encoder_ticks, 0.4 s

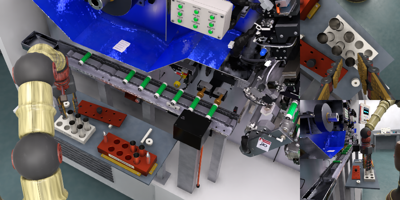R joints -55 36 29 72 0 44 -7, 412 548 97, -1 -1 -100, -88 47 0, 36. Torso joints 260. Base. Camera -29 -457 1428, 42 47 -78, 73 -68 -2
1421,2453,2376,2869,2049,2546,1970,36,260,0,0,2048

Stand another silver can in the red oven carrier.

1422,2460,2380,2868,2049,2534,1970,20,260,0,0,2048
